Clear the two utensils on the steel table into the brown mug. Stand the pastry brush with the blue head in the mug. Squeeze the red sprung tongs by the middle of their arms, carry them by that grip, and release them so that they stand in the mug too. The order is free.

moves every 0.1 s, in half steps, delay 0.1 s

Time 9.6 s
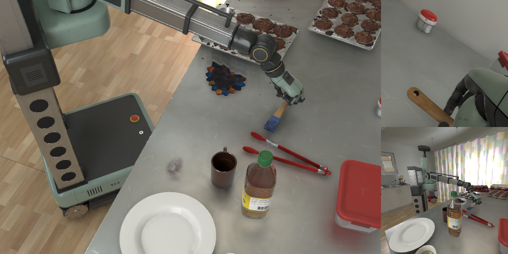C552 R575793502503600502584499446003t518533606i518559607m506544565r490542557e525739523

R454412435524520466500m500501499r500501499
R445414424525522462500
R439414418525524462500
R436420415525524464500
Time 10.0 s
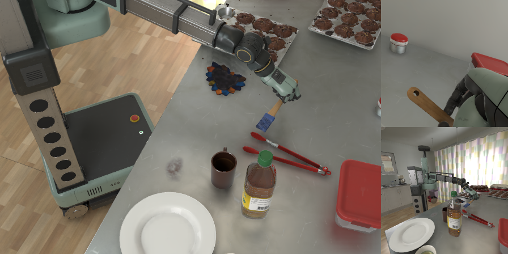C552 R568778492523596514577491436004t518533606i518559607m506544563r490543556e512730512

R436422413525524464500
R436424413525524462500
R434426413523526461500
R434426415523526461500
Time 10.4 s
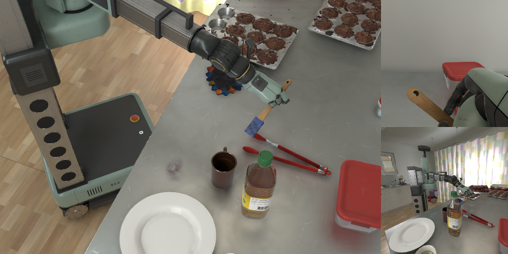C552 R558763477546586523563486424004t518533606i518559607m506545563r490543556e495724499

R434426417523526463500
R432428417523524461500
R432434415523524461500
R430444415523524461500
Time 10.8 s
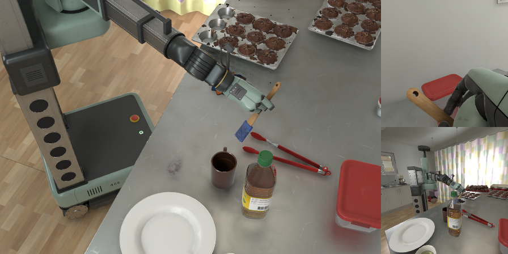C552 R547750461568569525547485413004t518533606i518559607m506545563r490543556e480720489

R430454415525526462500
R431472419525524462500
R437486424525524464500
R444500434522520467500
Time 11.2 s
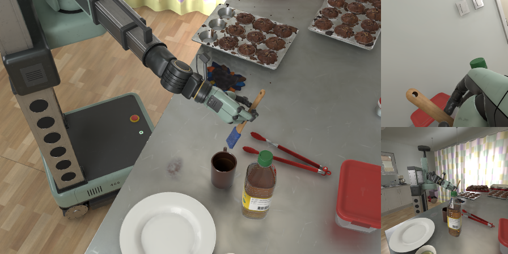C552 R535740446586546522530490405004t518533606i518559607m506545563r490543556e466721480

R454508443520518473500
R461514453517516479500
R468512464513514483500
R481508481
